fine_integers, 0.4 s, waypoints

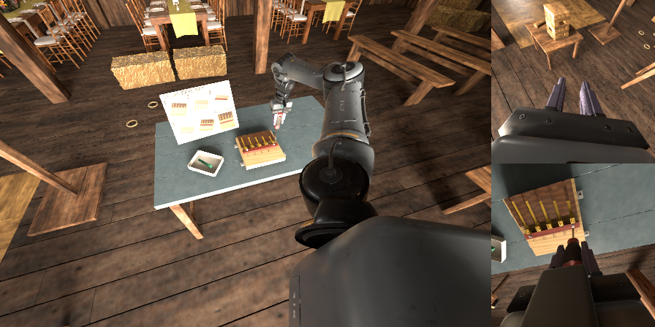R 120 -825 219, 0 0 -100, -92 -39 0, 31. L 392 706 268, 75 -24 -61, -30 -95 0, 30. Head -81 53. Camera 172 -73 820, 10 -59 -80, -99 -16 0
12033,-82485,21902,-26155,17402,-1,3149,39152,70551,26762,26770,-4080,13093,2980,-14109,9251

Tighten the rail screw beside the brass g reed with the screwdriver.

12307,-82195,21900,-31135,4123,30,44,39140,70540,26735,26762,-4098,13089,2980,-14106,9251
